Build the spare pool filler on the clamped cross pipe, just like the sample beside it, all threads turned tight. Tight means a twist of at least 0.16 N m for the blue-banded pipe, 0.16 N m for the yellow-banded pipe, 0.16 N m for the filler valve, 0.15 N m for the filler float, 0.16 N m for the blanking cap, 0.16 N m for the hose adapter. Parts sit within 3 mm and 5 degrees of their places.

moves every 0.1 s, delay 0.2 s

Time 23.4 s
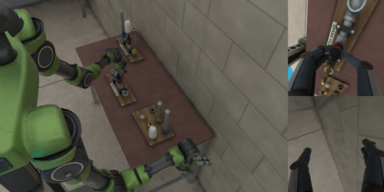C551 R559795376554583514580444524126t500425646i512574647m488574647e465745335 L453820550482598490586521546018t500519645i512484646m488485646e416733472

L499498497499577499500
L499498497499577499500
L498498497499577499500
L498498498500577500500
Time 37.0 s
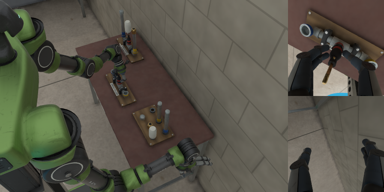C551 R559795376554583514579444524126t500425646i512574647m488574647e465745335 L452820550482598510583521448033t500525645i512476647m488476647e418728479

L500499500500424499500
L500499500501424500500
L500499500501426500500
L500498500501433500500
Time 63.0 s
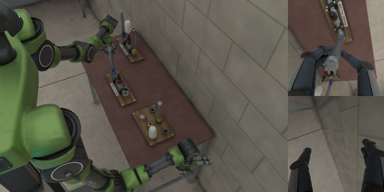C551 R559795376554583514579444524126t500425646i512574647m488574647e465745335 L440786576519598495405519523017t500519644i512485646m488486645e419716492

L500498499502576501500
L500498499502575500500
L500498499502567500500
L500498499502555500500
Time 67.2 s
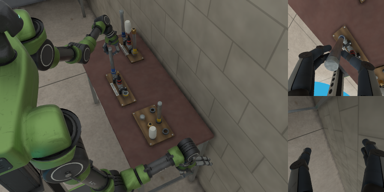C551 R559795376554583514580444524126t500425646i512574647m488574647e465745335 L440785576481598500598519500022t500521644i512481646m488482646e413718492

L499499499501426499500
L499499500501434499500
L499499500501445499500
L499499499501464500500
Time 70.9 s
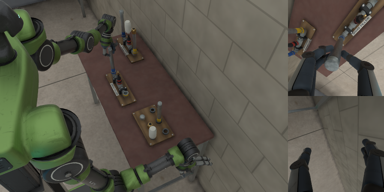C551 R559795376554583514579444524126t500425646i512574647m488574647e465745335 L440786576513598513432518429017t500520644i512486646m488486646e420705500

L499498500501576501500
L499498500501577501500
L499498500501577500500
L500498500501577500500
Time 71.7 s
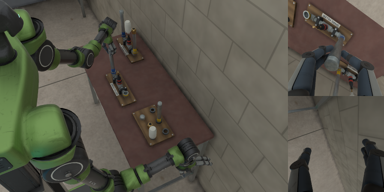C551 R559795376554583514579444524126t500425646i512574647m488574647e465745335 L440786576510598484446519582017t500520644i512486646m488486646e417721488

L501498499502555499500
L500497499501536499500t500482493i500516493m500516493
Lt500486496i500513495m500512496
hold
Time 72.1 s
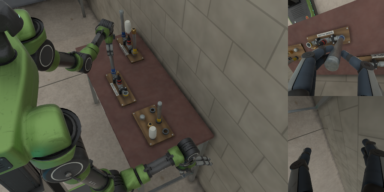C551 R559795376554583514579444524126t500425646i512574647m488574647e465745335 L440786576499598482502518598017t500520644i512486646m488486646e415724485

L500498499501502500500m500512495
L500498499t500486495
hold
Lt500484493i500515493m500515493
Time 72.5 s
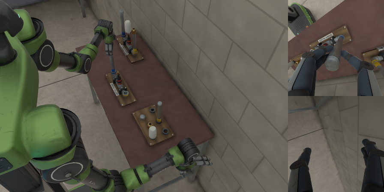C551 R559795376554583514579444524126t500425646i512574647m488574647e465745335 L440786576498598482513518598017t500520644i512485647m488485646e414724485

Lt500492497i500508497m500508497
Lt500500501i500500501m500500501
L499498499500493500500t500502500i500499500m500499500
L499498498499479500500t500503500i500498500m500497500
L498499498499461500500t500504499i500497499m500497499
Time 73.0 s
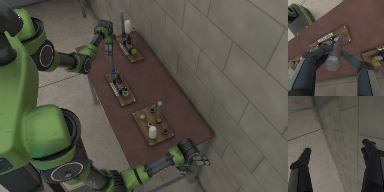C551 R559795376554583514579444524126t500425646i512574647m488574647e465745335 L440786576498598483511517598020t500521645i512484648m488484647e415724485

L498499498500445500500t500503500
L498499498500433500500t500501500i500497500m500498500
L498499498501427500500t500499501i500495500m500496500
L498498498501425500500t500499501
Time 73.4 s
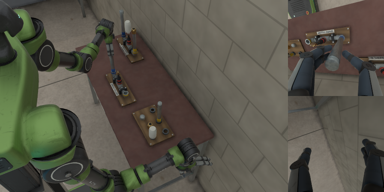C551 R559795376554583514579444524126t500425646i512574647m488574647e465745335 L440786576507598483462519591026t500524644i512481647m488481646e416722487

L498499498501424501500t500500501m500496501
L498498498500424501500m500498500
L498498497500424501500
L499498497500424501500
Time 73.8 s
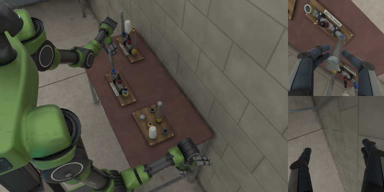C551 R559795376554583514579444524126t500425646i512574647m488574647e465745335 L440786576518598494407519532030t500524645i512477647m488477647e419717492

L499498496500424501500
L499498497500424500500
L499498496499424500500
L499498496499424500500
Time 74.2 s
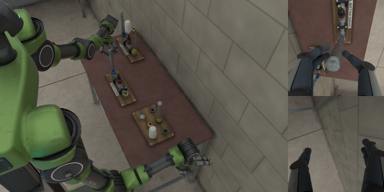C551 R559795376554583514579444524126t500425646i512574647m488574647e465745335 L440786576516598509414519452030t500524646i512477647m488477646e420708498

L500498496499425500500
L500498496499425500500
L500498496500424500500
L499497497500424500500
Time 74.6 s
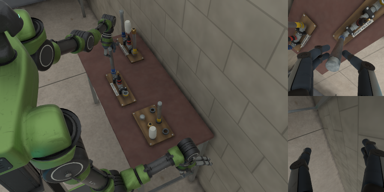C551 R559795376554583514579444524126t500425646i512574647m488574647e465745335 L440786576504598518478519404030t500524646i512477647m488477646e419702503

L500498497500424500500
L500498497499424499500
L500499497500424499500
L500499498500424499500
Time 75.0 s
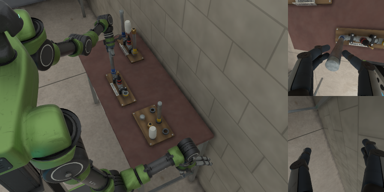C551 R559795376554583514579444524126t500425646i512574647m488574647e465745335 L440786576489598515557519420030t500524646i512477647m488477646e416708499

L500499498500424499500
L501498499500424499500
L500498499500424499500
L500498499501424499500
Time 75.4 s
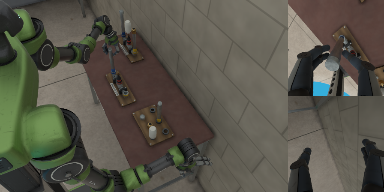C551 R559795376554583514579444524126t500425646i512574647m488574647e465745335 L440786576481598502598519489030t500524646i512477647m488477646e413717493

L500499499501425499500
L500499499501430499500
L500499500501439499500
L500499500501454499500
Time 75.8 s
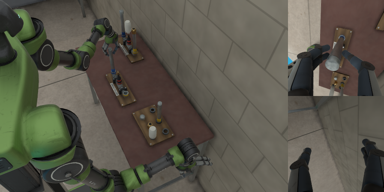C551 R559795376554583514579444524126t500425646i512574647m488574647e465745335 L440786576486598488574519565030t500524646i512477647m488477646e413722487

L500498500501473500500
hold
L500499498
L500499498500499500500
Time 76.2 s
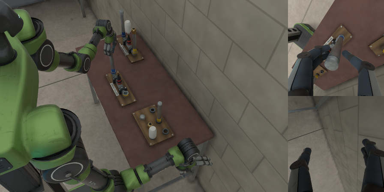C551 R559795376554583514579444524126t500425646i512574647m488574647e465745335 L440786576492598484543518589030t500524646i512477647m488477646e414724486

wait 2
L499499498t500496500i500505500m500503501
Lt500495500m500504501
Lt500495500i500505500m500504500
Lt500495500i500505500m500506500
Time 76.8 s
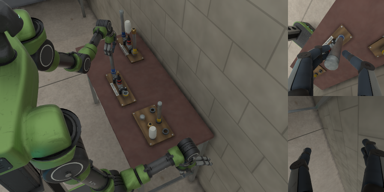C551 R559795376554583514579444524126t500425646i512574647m488574647e465745335 L440786576492598484542518589027t500523646i512479647m488478647e414724486

Lt500500499i500505500m500506500
L499499498500502500500i500502500
L500499498500514500500t500494498i500504499m500503499
L500499498500530500500t500483494i500510496m500509496
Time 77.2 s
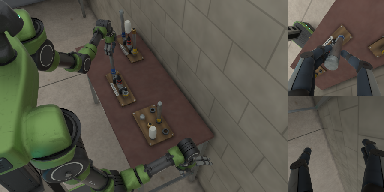C551 R559795376554583514579444524126t500425646i512574647m488574647e465745335 L440786576492598484542518589021t500521646i512483647m488483647e414724486

L500499498500550500500t500475490i500516493m500515493
L500499497500565500500t500480492i500514494m500513494
L500499496500574500500t500479491i500515494m500514494
L499499496500578499500t500477490i500517493m500516493
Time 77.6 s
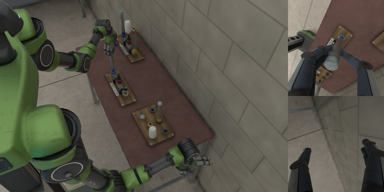C551 R559795376554583514580444524126t500425646i512574647m488574647e465745335 L440786576487598487570519569017t500519645i512484646m488484646e413722488

L499499496500579499500t500475488i500519492m500518492
L499498496500579499500
L498498496499579499500
L498498497499578499500t500476489
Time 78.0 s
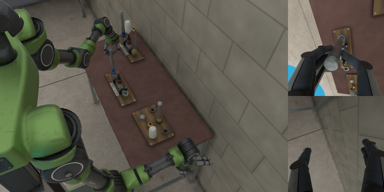C551 R559795376554583514580444524126t500425646i512574647m488574647e465745335 L440786576481598502598519494017t500518644i512484646m488485646e413717493

L498498497499570500500
L498498498499559500500
L500498500499539500500i500522490m500511495
L501497501500522500500i500524489m500508496
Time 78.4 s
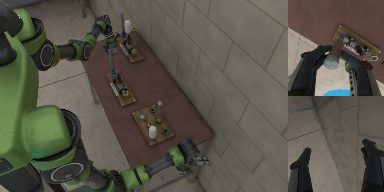C551 R559795376554583514579444524126t500425646i512574647m488574647e465745335 L439786575489598514563518424015t500518644i512482647m488490644e415710498

Lm500506498
L503497501
hold
hold
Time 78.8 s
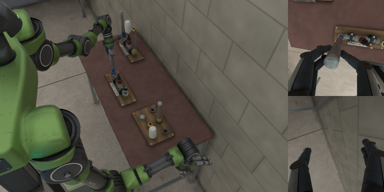C551 R558795376554583514579444524126t500425646i512574647m488574647e465745335 L439786575493598516542517411013t500517644i512481647m488492644e415707500

Lt500488496i500514495m500502499
Lt500501500i500501500m500500499
Lt500502500i500499500m500498500
Lt500503500i500498500m500497500
Lt500503500i500497500m500496501
L504496501501499500500t500508500i500492499m500485501
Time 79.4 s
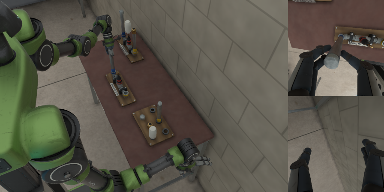C551 R558795376554583514579444524126t500425646i512574647m488574647e465745335 L439786575492598516541518411017t500520644i512479647m488492644e416707500

L503489500500490500500t500519501i500485500m500474502
L502479499499479499500t500521500i500484499m500468500
L500467497498463498500t500513501m500477501
L500458494497451497500t500504500m500492500
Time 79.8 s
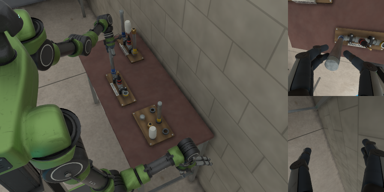C551 R559795376554583514580444524126t500425646i512574647m488574647e465745335 L441783576491598515552517416057t500538645i512465647m488464646e416708500

L506457484497441496500i500498500m500501501
L514461471497438496500
L524473453498441494500
L531483438498446493500
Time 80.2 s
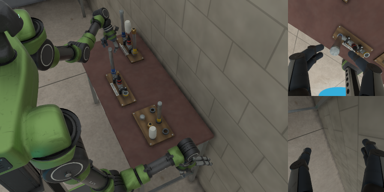C551 R559795376554583514579444524126t500425646i512574647m488574647e465745335 L442771573488599507588514455062t500540645i512462647m488460647e413718492

L535493429499452493500m500501500
L537497425500456494500
L537502425500462496500
L538505425500467497500
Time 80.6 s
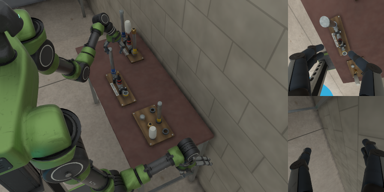C551 R559795376554583514579444524126t500425646i512574647m488574647e465745335 L452767553493600500599507510061t500540645i512462647m488461647e412734472

L537509426500474498500
L537512427500480499500
L536516428500487500500
L536519428
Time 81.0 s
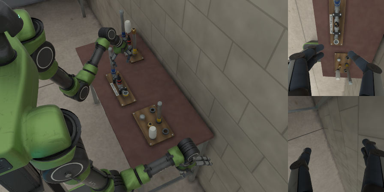C551 R559795376554583514580444524126t500425646i512574647m488574647e465745335 L465770529496600499591504541061t500540645i512462647m488461647e411743452

L536523429500499500500
L535526430500505499500
L534529431500510499500
L534531432499514499500
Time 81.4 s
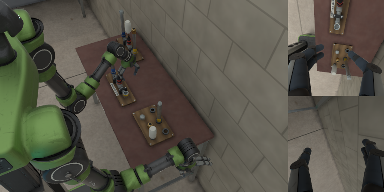C551 R559795376554583514580444524126t500425646i512574647m488574647e465745335 L477777507496600499589505545061t500540645i512462647m488461647e408746438

L534532432499517500500
L534532432499518500500
L534533432500519500500
L534533432500519499500
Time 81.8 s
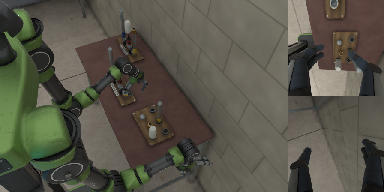C551 R559795376554583514579444524126t500425646i512574647m488574647e465745335 L488787485495600499595505530061t500540645i512462647m488461647e405747431

L534533433500519499500
L533533433499519499500
L532532436499518499500
L529531441499516500500
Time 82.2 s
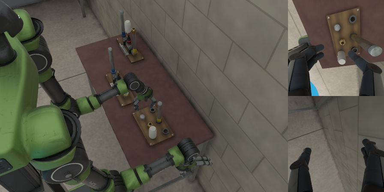C551 R559795376554583514579444524126t500425646i512574647m488574647e465745335 L500799462495600500600505506061t500540645i512462647m488461647e405748429

L523529454500512500500
L516525468500508500500
L508516482
L503508491499502499500
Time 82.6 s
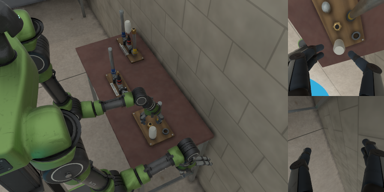C551 R559795376554583514579444524126t500425646i512574647m488574647e465745335 L507807448495600501600505494061t500540645i512462647m488461647e409747428

hold
hold
hold
hold
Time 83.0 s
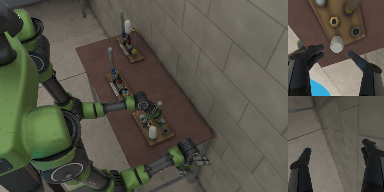C551 R559795376554583514579444524126t500425646i512574647m488574647e465745335 L508810446495600500600505492061t500540645i512462647m488461647e410747428

hold
L500500500
hold
hold
L500500499
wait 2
L500506499
L500513499
L500524499
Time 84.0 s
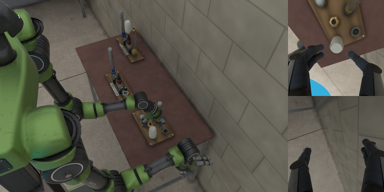C551 R559795376554583514579444524126t500425646i512574647m488574647e465745335 L509810447496600500600504492061t500540645i512462647m488461647e410747428

L501531499
L500537499
L500536499
L499530499
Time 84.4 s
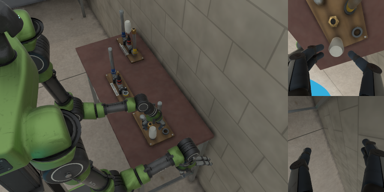C551 R559795376554583514579444524126t500425646i512574647m488574647e465745335 L509818447495600500600505492061t500540645i512462647m488461647e411747428

L499521498501500499500
L500512498
hold
hold
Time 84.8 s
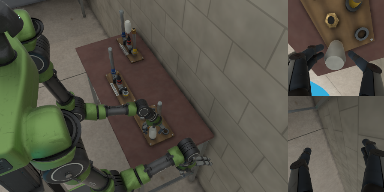C551 R559795376554583514579444524126t500425646i512574647m488574647e465745335 L509827447496600500600505492061t500540645i512462647m488461647e413746429

L499500499
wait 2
Lt500495500i500505500m500505500
hold
Lt500495500i500505500m500505500
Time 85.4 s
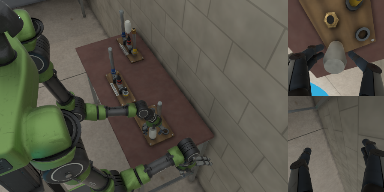C551 R559795376554583514579444524126t500425646i512574647m488574647e465745335 L509828447496600501600504492061t500540645i512462647m488461647e413746429

Lt500495500i500505500m500505500
Lt500495500i500505500m500505500
Lt500495500i500505500m500505500
Lt500495500i500505500m500505500
